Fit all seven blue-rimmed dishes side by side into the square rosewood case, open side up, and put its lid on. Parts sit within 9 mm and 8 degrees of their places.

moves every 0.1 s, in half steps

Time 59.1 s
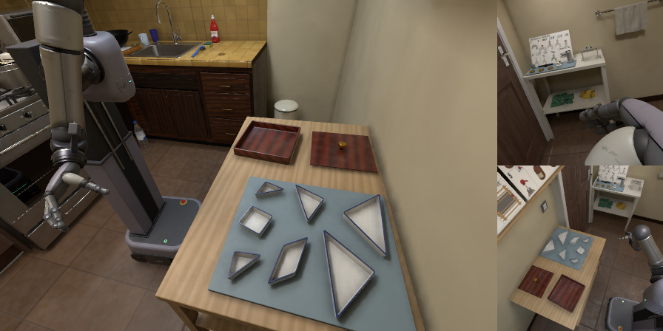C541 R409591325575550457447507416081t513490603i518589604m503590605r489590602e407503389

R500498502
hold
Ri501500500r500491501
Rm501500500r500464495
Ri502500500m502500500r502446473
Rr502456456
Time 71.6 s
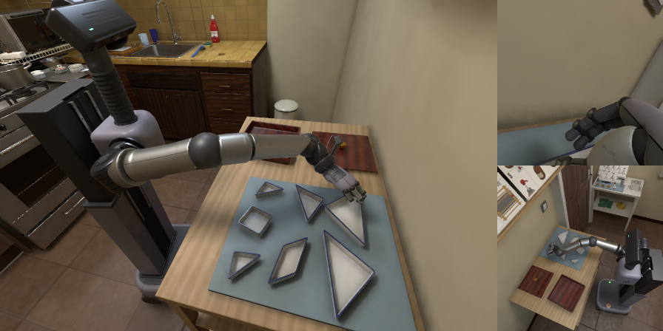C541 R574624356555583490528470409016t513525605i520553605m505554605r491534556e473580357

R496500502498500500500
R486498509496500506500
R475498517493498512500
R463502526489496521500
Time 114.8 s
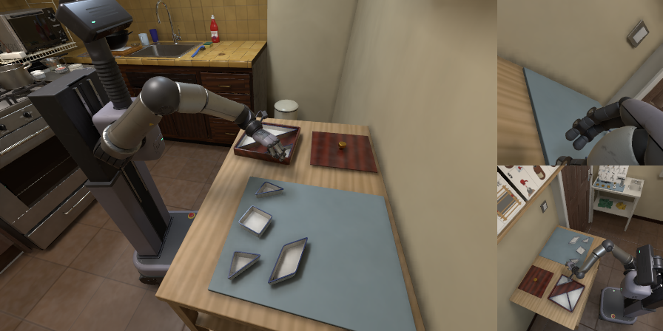C541 R522622398541590483552462423016t513525604i520554605m506554606r491534556e445553379

R482500349490478507500
R484500349490478507500
R484500349490478509500
R484500349491478511500
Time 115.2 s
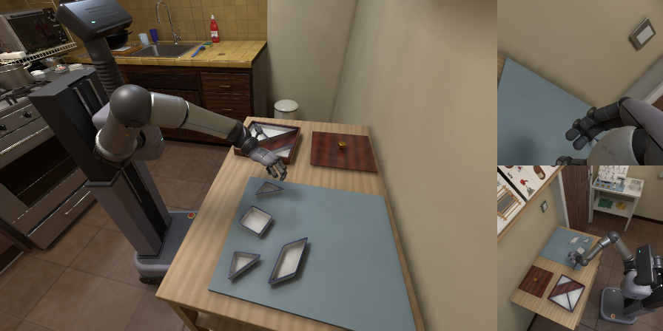C541 R520622375540590483562460432016t513525604i520554605m506554606r491534556e435552361

R484500349491478511500
R484498349491478513500
R484498349491476513500e421526414
R484498349491476513500e426528426
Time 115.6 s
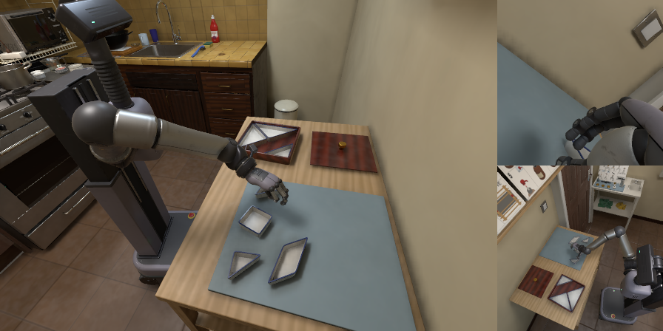C541 R518622351536592484572462442016t513525604i520554605m506554606r491534556e424554347

R484502349491476511500e434530435
R486510359492480508500e449530451
R487520375492482508500e464530460
R490526398494486506500e478528469
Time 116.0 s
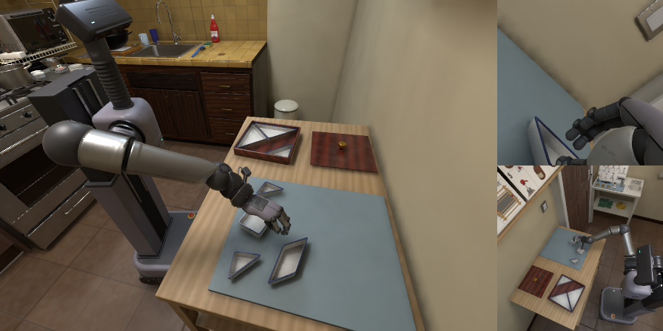C541 R515623328533593484580464453016t513525604i520554605m506554606r491534556e414558338

R492526424494488504500e487524477
R495516454
R497508478
hold
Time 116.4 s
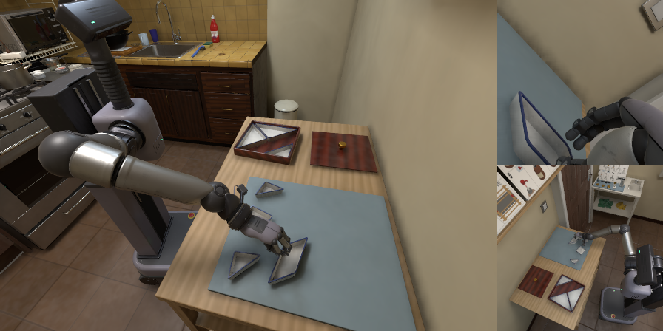C541 R514627318532593484583464458016t513525604i520554605m506554606r491534556e413561335

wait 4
R500498504
hold
hold
R502512504
R504526504
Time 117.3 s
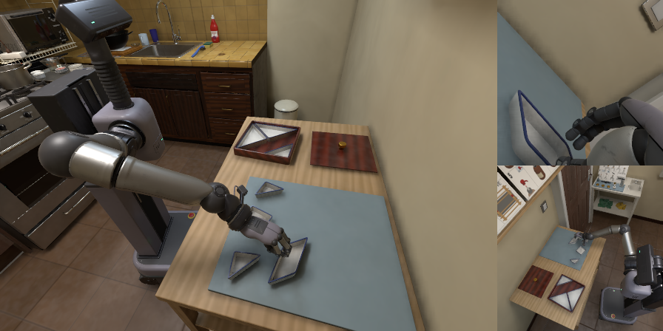C541 R514627318532593484583464458016t513525604i520554605m506554606r491534556e413561335

R504540504
R502546502t500502500i500498500m500498499
R500540502t500504499i500499500m499497499r500500499
R500532502t500502500i500499500m500498500r501500500
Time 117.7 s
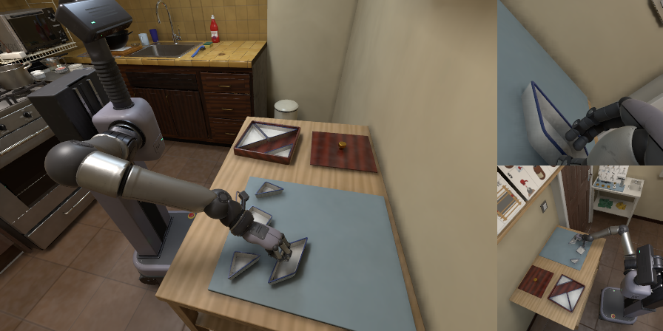C541 R515633319532593484583464458015t513526604i520553605m506553605r491534556e415566333

R500520502t500503500i500499500m500498500
Rt500498500i500501500m500501500
Rt500499500i500499500m500501500
Rt500503500i500497500m500496500r499500500
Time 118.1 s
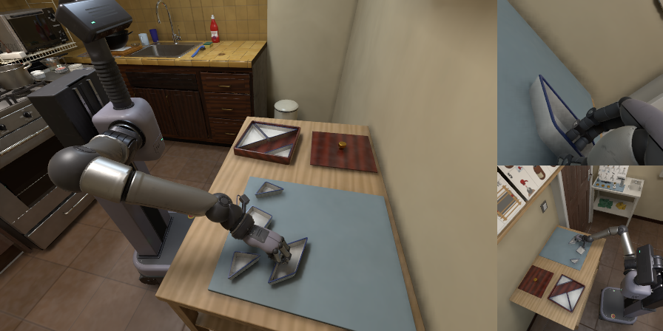C541 R515636319532593484583464458013t513527604i520552605m505552605r492534555e415568332

Ri500496500
Ri500496500m500495500
Rt500504500i500496500m500495500
Rt500504500i500496500m500495500
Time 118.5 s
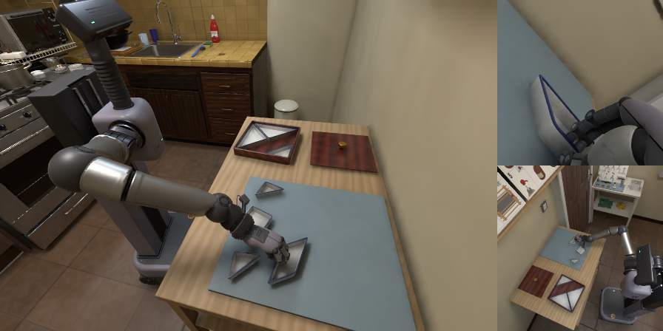C541 R515636319532593484583464458004t513531604i520548605m505547605r491534555e415568332

Ri500495500m500495500
Rt500499500i500495500m500500499
Rt500504498i499499499m499497498
R498500502t501509497i499498498m499496497r500500498
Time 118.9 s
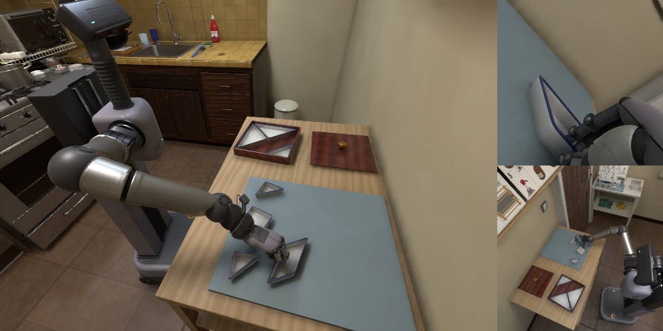C541 R515636319532593484583464458002t513531605i520545606m506545605r491534555e415568332

Rt501514495i498497497m499494497
Rt501512496i499496498r500500497
hold
Rr500500498
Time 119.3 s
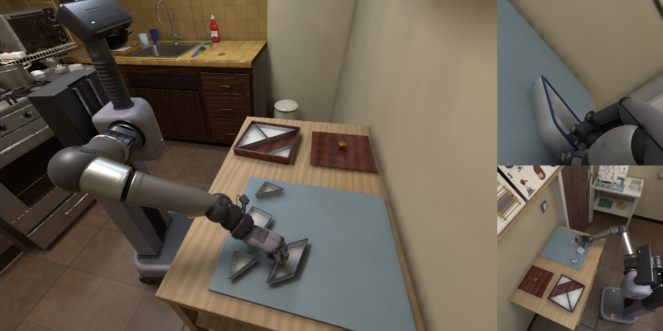C541 R515636319532593484583464458000t513533604i520546605m505545605r491534553e415568332

Rr500500498
hold
Rr500500498
hold
R500494502r500501498
R500480502
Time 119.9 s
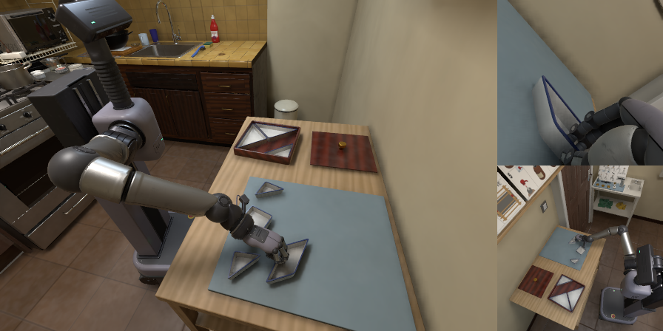C541 R515636319532593484583464458000t513533604i520546605m505545605r491534549e415568332

R500460504
R501436520i499495498r500501498e491460521
R502424542500498498500e492448531
R506432580e502450536
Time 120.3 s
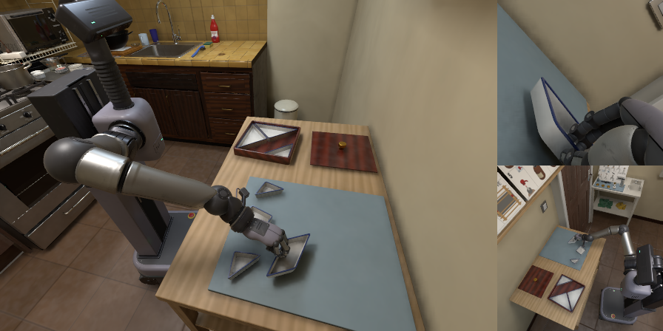C541 R515629321532593484583464458000t513533604i520546605m505545605r491535547e414563334

R512452612500498500500e516456539
R515472635500498500500
R516488647
R516494649500496500500
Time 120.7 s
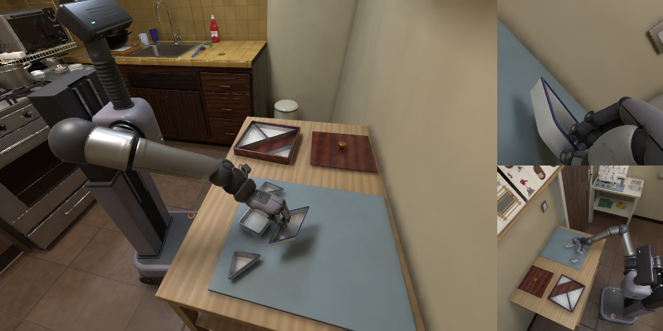C541 R518623339533593484584464459000t513533604i520546605m505545605r491536547e418557341

R516498651
R516498651500496500500e558478563
R516498653502496500500e560482569
R516498653e558484575
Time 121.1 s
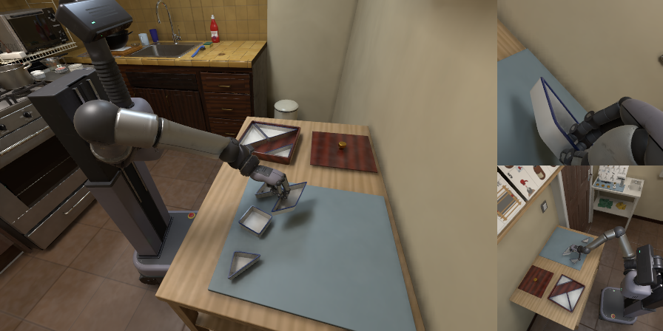C541 R521623362533593485584464460000t513533604i520546605m505545605r491536547e427553350

R516498651500496500500e559486583
R516498651500496500500e557490589
R516498651e555494593
R514498651e551500595
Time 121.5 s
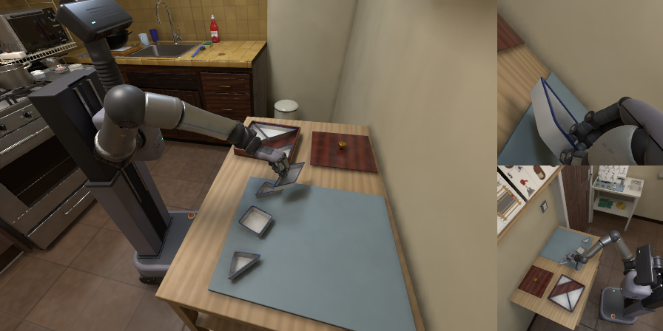C541 R524623385533593485585464462000t513533604i520546605m505545605r491536547e436551364

R514498651500496500500
R514498653
R516498651500496500500
R516498653
